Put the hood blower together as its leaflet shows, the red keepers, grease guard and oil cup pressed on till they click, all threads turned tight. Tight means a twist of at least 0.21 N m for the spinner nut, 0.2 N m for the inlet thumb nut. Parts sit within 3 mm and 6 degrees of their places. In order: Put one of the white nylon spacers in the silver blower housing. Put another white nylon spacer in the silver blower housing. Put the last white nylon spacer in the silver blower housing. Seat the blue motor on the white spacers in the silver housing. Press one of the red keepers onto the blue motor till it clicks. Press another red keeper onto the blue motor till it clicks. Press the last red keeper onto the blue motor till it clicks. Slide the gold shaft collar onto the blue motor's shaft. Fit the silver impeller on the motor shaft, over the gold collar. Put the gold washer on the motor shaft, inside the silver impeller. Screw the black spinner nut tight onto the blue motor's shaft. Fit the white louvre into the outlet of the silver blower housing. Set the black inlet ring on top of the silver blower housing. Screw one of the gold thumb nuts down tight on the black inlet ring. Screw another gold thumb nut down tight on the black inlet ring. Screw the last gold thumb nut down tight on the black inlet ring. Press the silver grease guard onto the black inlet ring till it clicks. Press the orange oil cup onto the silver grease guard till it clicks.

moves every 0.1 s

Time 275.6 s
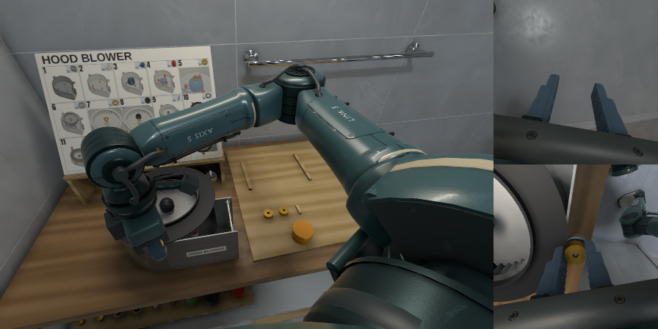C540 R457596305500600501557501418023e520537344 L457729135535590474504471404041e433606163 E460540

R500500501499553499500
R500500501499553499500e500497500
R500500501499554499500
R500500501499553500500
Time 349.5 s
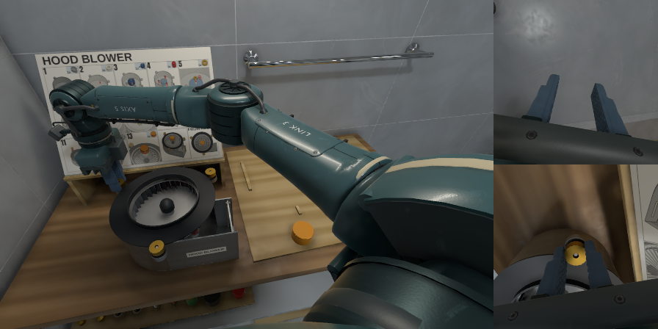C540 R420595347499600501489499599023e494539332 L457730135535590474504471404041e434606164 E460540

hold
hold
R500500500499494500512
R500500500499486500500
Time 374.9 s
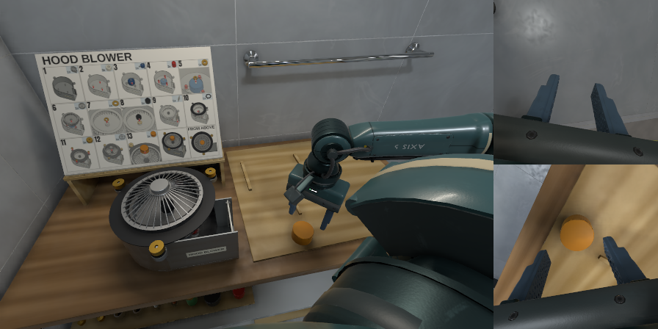C540 R534606329500600500416500555066e605536310 L457730135535590474504471404041e434606164 E460540

R500500500
hold
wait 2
R500511501
R499523501
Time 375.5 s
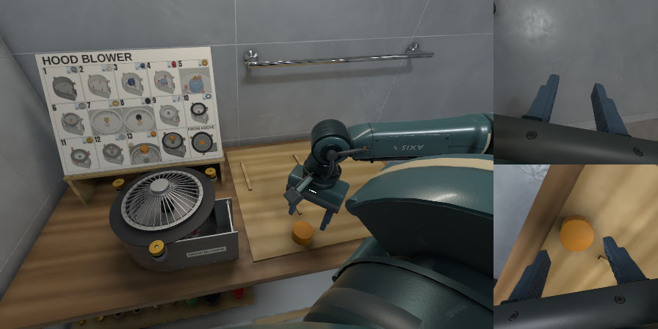C540 R534608329500600500416500555066e605536311 L457730135535590474504471404041e434606164 E460540

R499528500
R499527500
R500524500
R500519500
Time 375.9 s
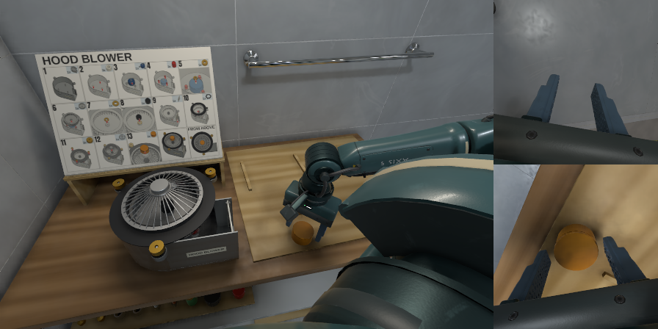C540 R534618329500600500416500555066e602537315 L457730135535590474504471404041e434606164 E460540

R500511500
hold
hold
R500499500500500500474
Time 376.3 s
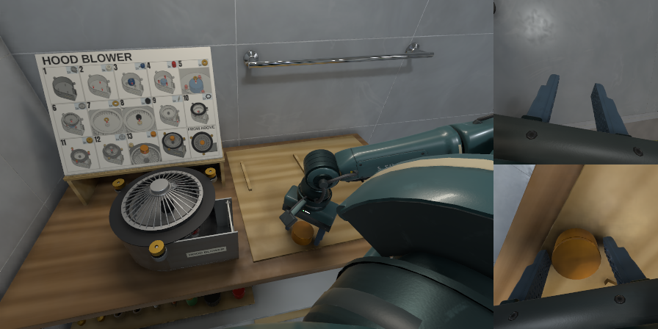C540 R534622329500600500416500555066e601538316 L457730135535590474504471404041e434606164 E460540

hold
hold
hold
hold
hold
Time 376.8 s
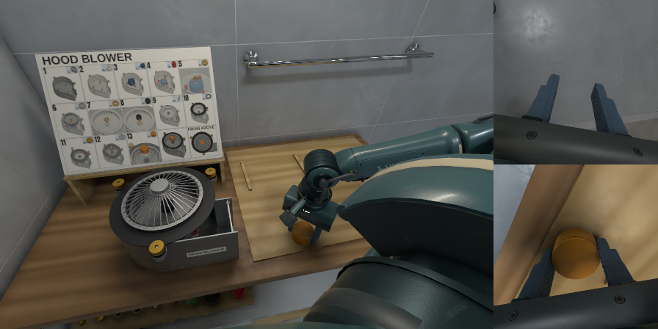C540 R534622329500600500416500555050e601538316 L457730135535590474504471404041e434606164 E460540

R495486500
R489472501
R478465501
R467463502
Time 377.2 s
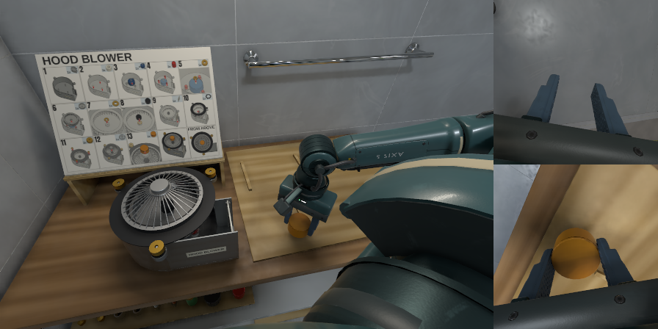C540 R528612330500600500417500555050e600538317 L457730135535590474504471404041e434606164 E460540

R460465503
R457469503
R455471502
R453472503e455497533
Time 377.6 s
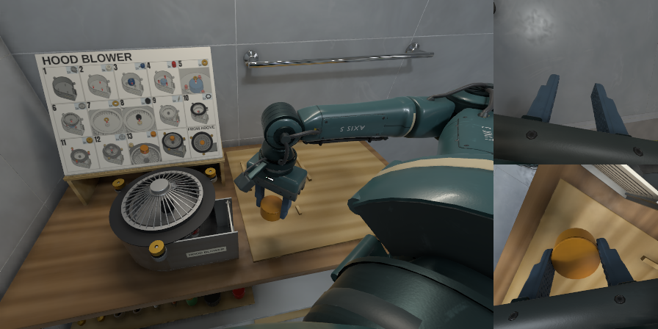C540 R510598331500600500416500555050e585540332 L457730135535590474504471404041e434606164 E460540

R452473503e453492529
R453474503e452491524 Le498500499
R453475502500500501500e452491519
R453475502
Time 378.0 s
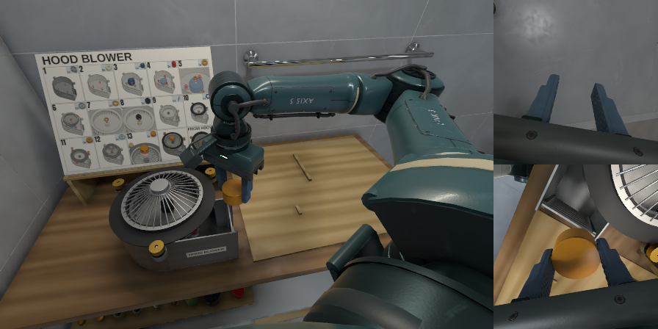C540 R489586332500600500417500555050e563536343 L457729135535590474504471404041e434606164 E460540

R453475503
R452475503
R452476503
R453476503
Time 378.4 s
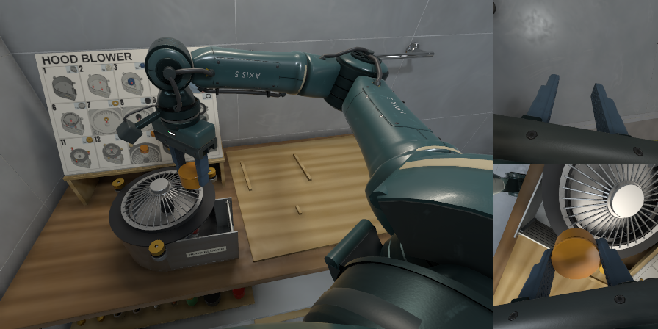C540 R468575333500600500417500555050e541531346 L457729135535590474504471404041e434606164 E460540

R454479503
R457484503500500501500
R469497502
R482507501
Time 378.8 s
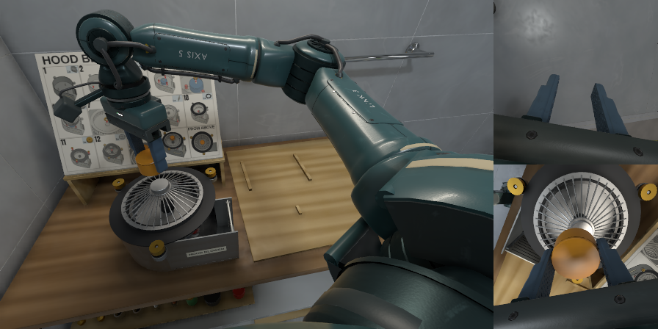C540 R451569334500600500417500555050e524527344 L457729135535590474504471404041e434606164 E460540

R493508501
hold
hold
hold
